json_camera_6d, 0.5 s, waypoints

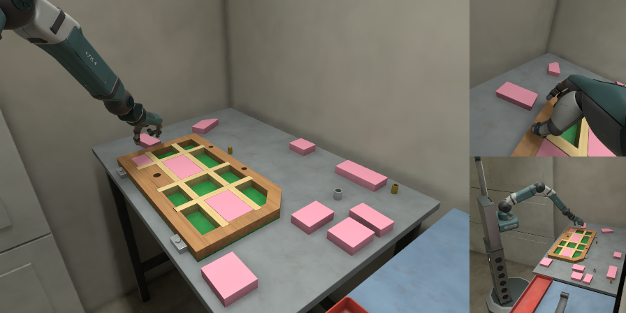R -295 -63 1092, -25 66 71, 72 -36 59, 40, tips 15 9 125, 15 85 126, 6 43 74. Base. Camera 524, -5 -88 -48
{"arm": {"position": [-0.295, -0.063, 1.092], "rotation": [-0.644, -0.658, 0.390, 0.723, -0.357, 0.592], "gripper": 0.040, "thumb": [0.015, 0.009, 0.125], "index": [0.015, 0.085, 0.126], "middle": [0.006, 0.043, 0.074]}, "base": [0.000, 0.000, 0.000]}

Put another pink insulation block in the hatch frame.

{"arm": {"position": [-0.327, -0.092, 1.178], "rotation": [-0.679, -0.649, 0.343, 0.680, -0.379, 0.628], "gripper": 0.040, "thumb": [0.015, 0.009, 0.125], "index": [0.015, 0.085, 0.126], "middle": [0.006, 0.043, 0.074]}, "base": [0.000, 0.000, 0.000]}
